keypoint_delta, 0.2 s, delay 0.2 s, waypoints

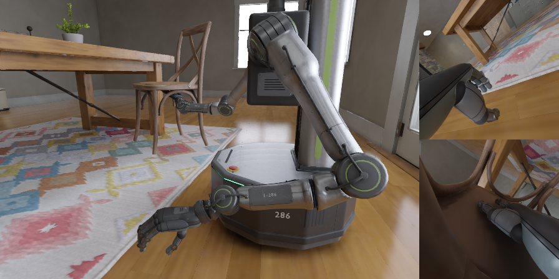R -249 57 1866, -6 -94 33, -60 30 75, 57, tips 83 105 101, 41 174 111, 6 185 118, -29 176 111, -59 148 97. L -151 482 622, -43 90 -2, 90 43 3, 55, tips 18 -19 148, 25 -92 149, 5 -92 149, -15 -93 145, -33 -95 130. Camera 613, 0 26 97, 100 0 0

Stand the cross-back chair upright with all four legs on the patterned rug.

R491487506514504486518488483t494497507i500500500m499493508r502475524l500499500 L500501499505501502497497501t500500500i500500500m500501499r500500500
